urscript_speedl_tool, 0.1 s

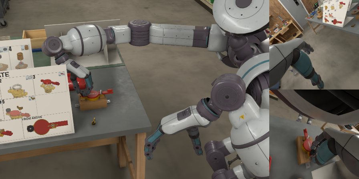R -245 840 1262, 3 100 -3, 92 -4 -38, 21, tips 21 36 153, 34 78 155, 9 76 155. L 120 659 676, 0 100 0, 100 0 1, 119, tips 21 14 152, 30 -130 154, 6 -130 154. Base. Camera 925, 0 55 83, 100 0 0

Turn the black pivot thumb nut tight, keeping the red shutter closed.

speedl(in_tool([0.004, 0.000, -0.001, 0.02, -0.01, 0.70]), a=5) # right
rq_move(246) # right
set_thumb([0.004, 0.015, -0.005]) # right
set_index([0.000, 0.000, 0.000]) # right
set_middle([0.000, 0.000, 0.000]) # right
speedl(in_tool([0.000, 0.000, 0.000, 0.00, 0.00, 0.00]), a=5) # left
rq_move(0) # left
set_thumb([0.000, 0.000, 0.000]) # left
set_index([0.000, 0.000, 0.000]) # left
set_middle([0.000, 0.000, 0.000]) # left
set_base([0.000, 0.000, 0.00])
